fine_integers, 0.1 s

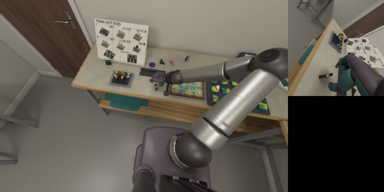R 496 141 70, 29 -2 -96, 26 96 6, 33, tips 15 14 124, 15 80 125, 7 43 74, -10 40 66, -21 39 60. Base. Camera 6 162 792, 46 7 -88, 14 -99 0
49558,14125,7017,3884,28256,312,3272,1483,1360,12433,1493,7952,12512,651,4311,7405,-1023,4027,6601,-2130,3895,5954,0,0,0

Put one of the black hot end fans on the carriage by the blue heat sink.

49500,14234,7274,6502,27557,-261,3258,1493,1407,12417,1495,7936,12496,648,4312,7416,-1030,4022,6584,-2130,3942,5916,2,9,0
